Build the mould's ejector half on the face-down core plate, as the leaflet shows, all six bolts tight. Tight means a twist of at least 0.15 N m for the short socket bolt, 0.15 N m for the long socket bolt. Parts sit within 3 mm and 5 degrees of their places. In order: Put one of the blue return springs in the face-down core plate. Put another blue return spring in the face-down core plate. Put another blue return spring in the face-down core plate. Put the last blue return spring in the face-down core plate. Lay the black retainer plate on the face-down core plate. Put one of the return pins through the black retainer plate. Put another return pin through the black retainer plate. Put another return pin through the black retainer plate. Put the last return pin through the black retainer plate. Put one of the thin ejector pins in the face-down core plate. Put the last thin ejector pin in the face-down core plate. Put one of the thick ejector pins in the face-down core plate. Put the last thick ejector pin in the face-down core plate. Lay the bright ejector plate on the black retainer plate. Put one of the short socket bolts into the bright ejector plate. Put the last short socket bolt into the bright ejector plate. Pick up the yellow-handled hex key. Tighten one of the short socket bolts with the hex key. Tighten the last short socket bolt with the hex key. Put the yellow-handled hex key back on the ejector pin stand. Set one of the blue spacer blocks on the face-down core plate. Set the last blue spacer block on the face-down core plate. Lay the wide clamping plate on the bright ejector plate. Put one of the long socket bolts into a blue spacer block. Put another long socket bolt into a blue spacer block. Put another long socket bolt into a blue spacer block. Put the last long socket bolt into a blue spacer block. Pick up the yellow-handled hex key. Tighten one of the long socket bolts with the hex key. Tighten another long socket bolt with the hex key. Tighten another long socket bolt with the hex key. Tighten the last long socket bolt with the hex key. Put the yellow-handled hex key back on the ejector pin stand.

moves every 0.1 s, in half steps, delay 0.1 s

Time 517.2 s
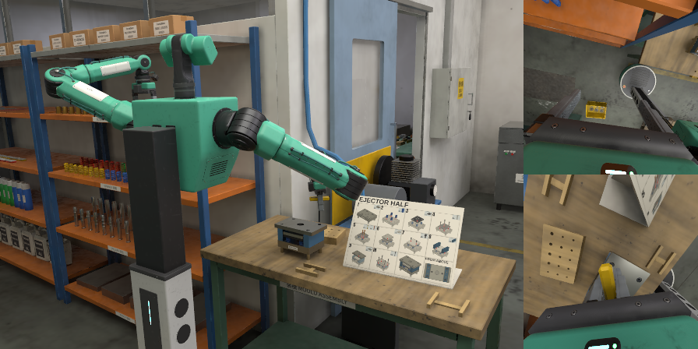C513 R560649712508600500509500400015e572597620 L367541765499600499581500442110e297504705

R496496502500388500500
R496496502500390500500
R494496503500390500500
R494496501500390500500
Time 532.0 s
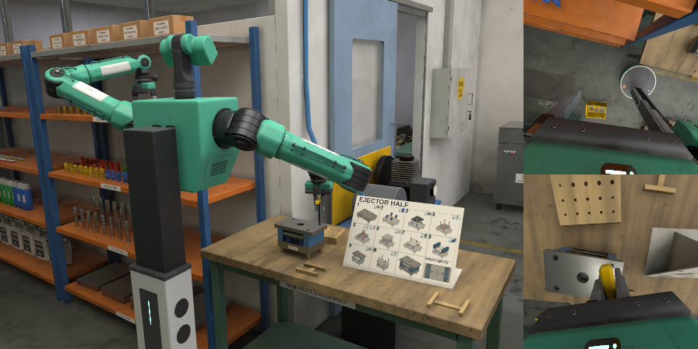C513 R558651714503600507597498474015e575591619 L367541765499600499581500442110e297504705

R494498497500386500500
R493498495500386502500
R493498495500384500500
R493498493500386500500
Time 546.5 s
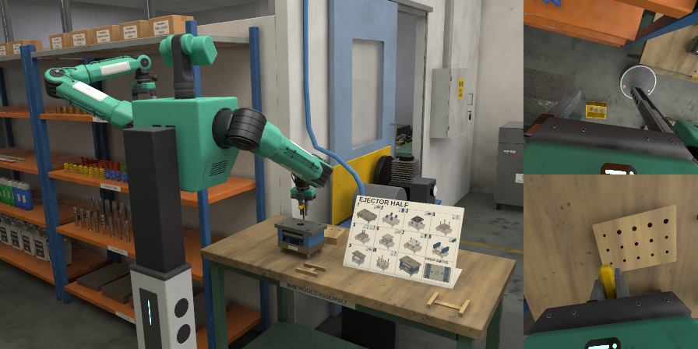C513 R546671762504600507586500450015e549597667 L366541765499600499581500442110e297504705

R500512498
R500506496
R500502496500500500500
hold
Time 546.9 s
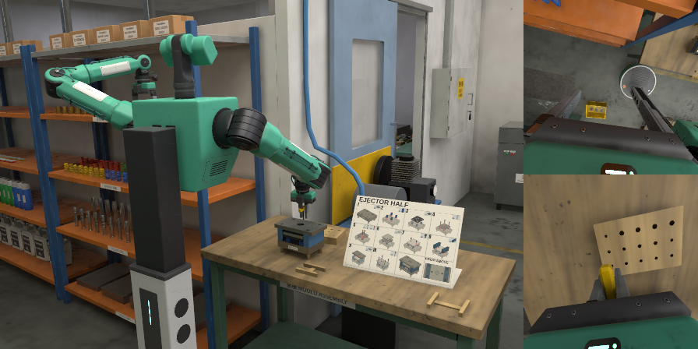C513 R546674763504600507587500451015e548599668 L367541765499600499581500442110e297504705

hold
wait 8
R502496496
hold
hold
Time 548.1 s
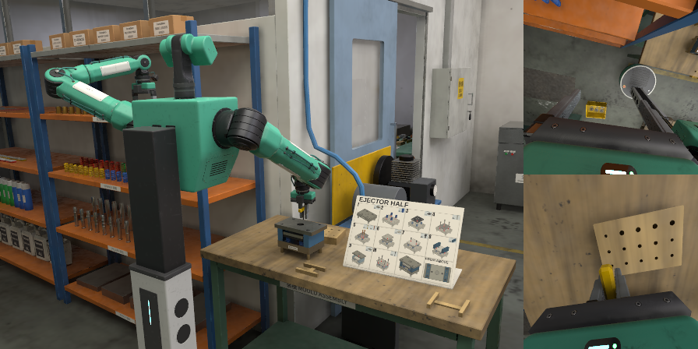C513 R546674763504600507587500451015e548599667 L367541765499600499581500442110e297504705

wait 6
R502500498
R502504498
R500508498
R500510498500498500500
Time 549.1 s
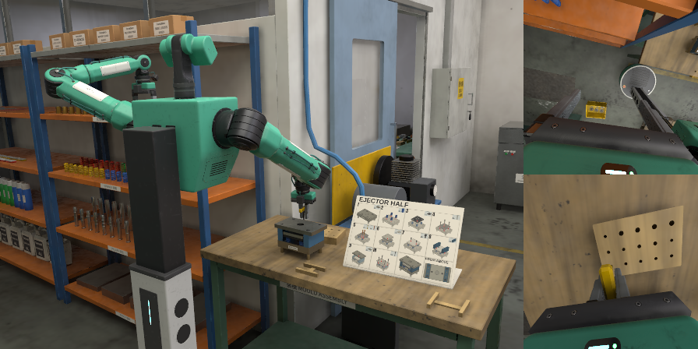C513 R546675763504600507587500451015e547599668 L367541765499600499581500442110e297504705

R500510498
R500508496
R500508496
R500508498
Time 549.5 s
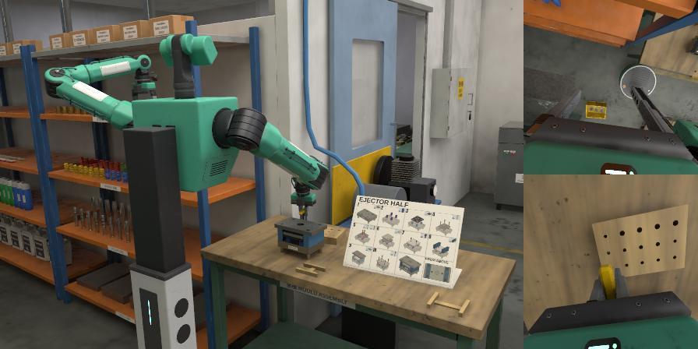C513 R546678763504600507588500452015e546599668 L367541765499600499581500442110e297504705

R500508498
R502508496
R502510496
R500510498
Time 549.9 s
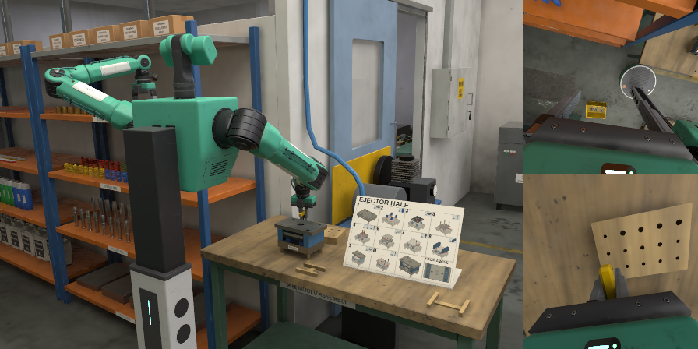C513 R546680762504600507588499452015e545600669 L367541765499600499581500442110e297504705

R500508498
R500508496
R500506496
hold
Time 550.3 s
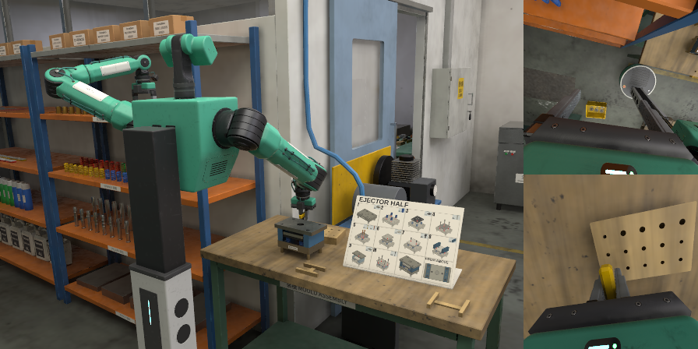C513 R546683762504600507588499452015e544601669 L367541765499600499581500442110e297504705

hold
R500500498500500500510
hold
hold
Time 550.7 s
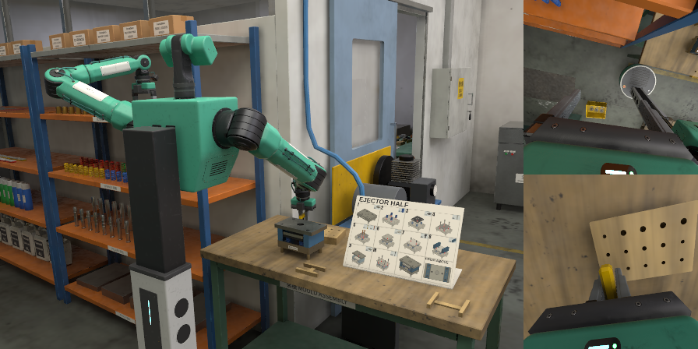C513 R546683763504600507588499452025e544601669 L367541765499600499581500442110e297504705

hold
R502496496
hold
hold
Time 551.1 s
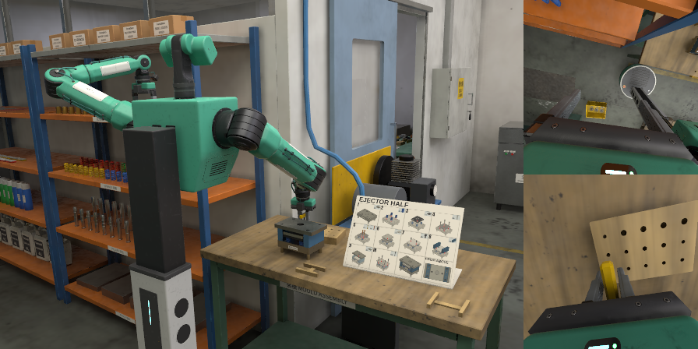C513 R546683763504600507588499452025e544601669 L367541765499600499581500442110e297504705

hold
R500482498
R500464498
R500450496
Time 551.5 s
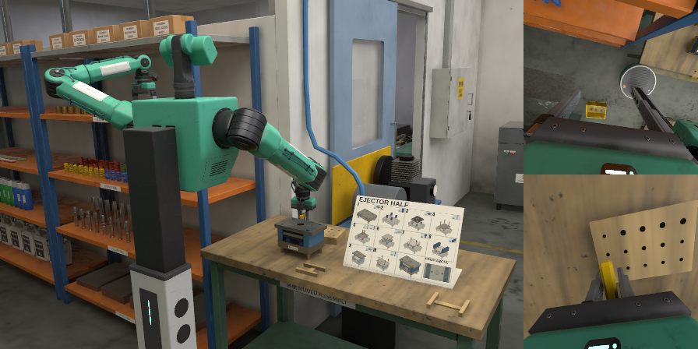C513 R546682763504600507588499452025e544601669 L367541765499600499581500442110e297504705

R502444496
R502442496
R500440496
R500428496
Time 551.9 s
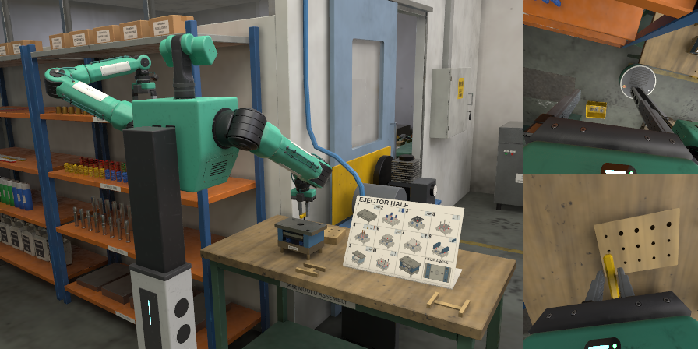C513 R546670762505600507588499452025e549597667 L367541765499600499581500442110e297504705

R500418498
R502420496e516478500
R500426496
R500444496
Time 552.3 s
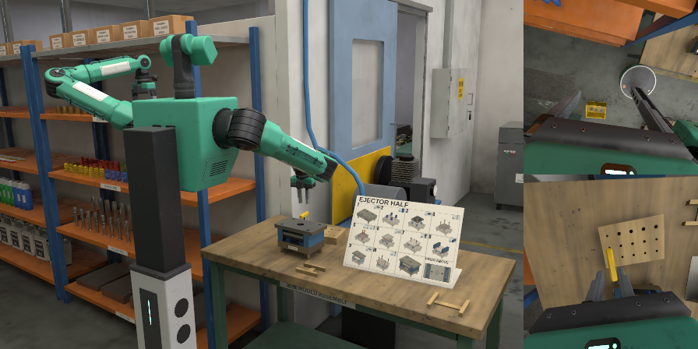C513 R546654763505600507588499452025e554592666 L367541765499600499581500442110e297504705

R500460498
R500480496
hold
R502498498
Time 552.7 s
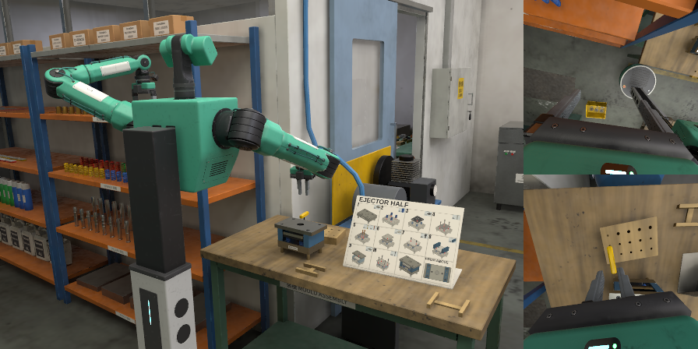C513 R546645762504600507588500452025e556589666 L367541765499600499581500442110e297504705

hold
hold
hold
hold
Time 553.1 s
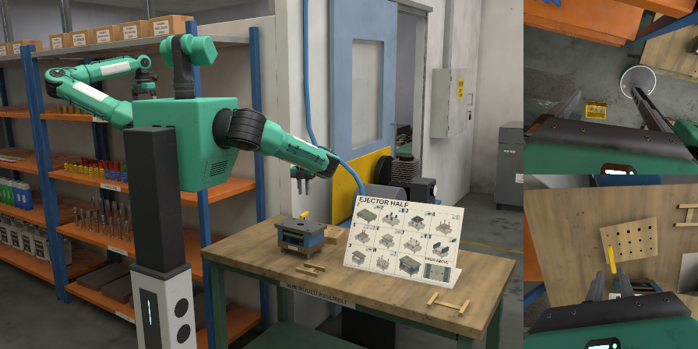C513 R546645762504600507588500452025e556589666 L367541765499600499581500442110e297504705

hold
hold
hold
hold
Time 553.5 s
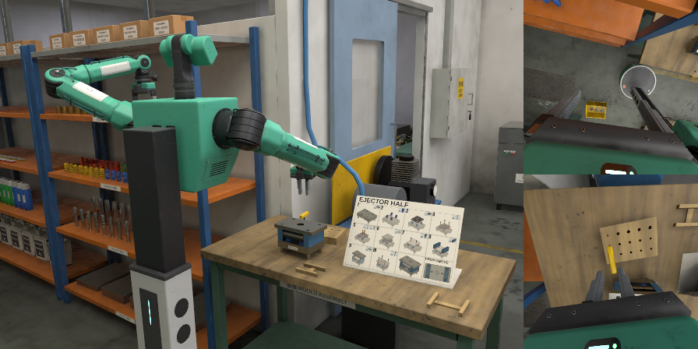C513 R546645762504600507588500452025e556589666 L367541765499600499581500442110e297504705

hold
hold
hold
hold
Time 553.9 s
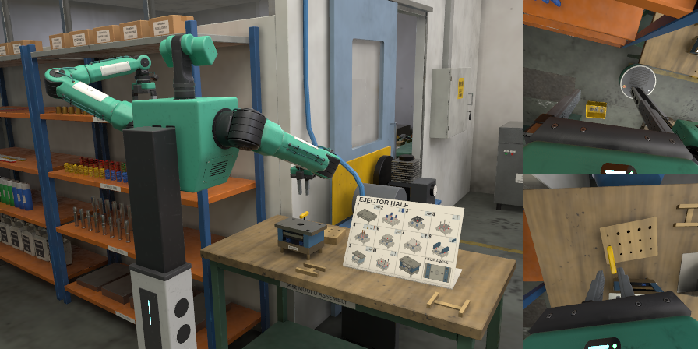C513 R546645762504600507588500452025e556589666 L367541765499600499581500442110e297504705

done
